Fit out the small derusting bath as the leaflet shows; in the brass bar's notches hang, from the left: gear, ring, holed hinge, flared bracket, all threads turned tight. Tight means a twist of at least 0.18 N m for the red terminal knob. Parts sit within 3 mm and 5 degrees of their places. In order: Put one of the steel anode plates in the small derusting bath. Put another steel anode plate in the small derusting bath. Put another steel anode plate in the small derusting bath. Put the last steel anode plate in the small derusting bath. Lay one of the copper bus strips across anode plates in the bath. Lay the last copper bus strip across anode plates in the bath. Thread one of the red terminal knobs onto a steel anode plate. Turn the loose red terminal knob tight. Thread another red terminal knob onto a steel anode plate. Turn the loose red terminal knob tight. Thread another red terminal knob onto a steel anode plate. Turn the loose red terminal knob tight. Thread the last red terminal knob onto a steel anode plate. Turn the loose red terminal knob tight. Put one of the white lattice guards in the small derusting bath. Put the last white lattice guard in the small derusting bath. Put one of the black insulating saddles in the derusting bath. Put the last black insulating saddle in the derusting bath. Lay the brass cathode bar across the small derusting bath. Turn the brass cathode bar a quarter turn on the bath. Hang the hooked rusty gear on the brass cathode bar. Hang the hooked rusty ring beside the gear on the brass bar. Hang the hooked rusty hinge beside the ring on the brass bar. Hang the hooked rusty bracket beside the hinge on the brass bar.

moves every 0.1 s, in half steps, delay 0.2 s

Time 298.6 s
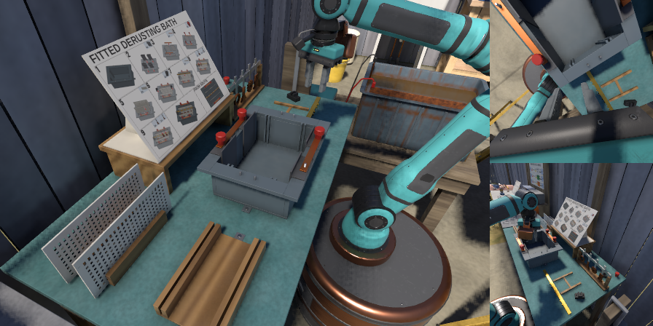C540 R553597453500600499429501571038

hold
hold
hold
hold
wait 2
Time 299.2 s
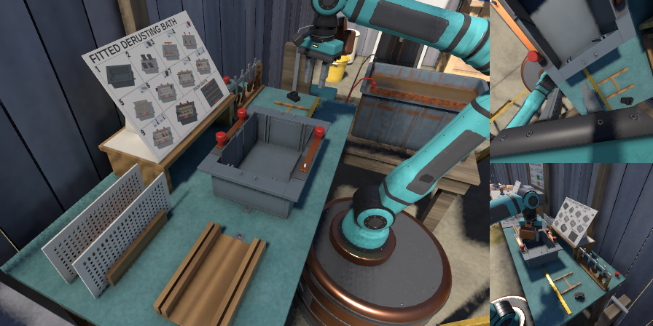C540 R553596455500600500429500571038

B496498500
B484494500
B470489500
B461486500
B464487500
B476491500
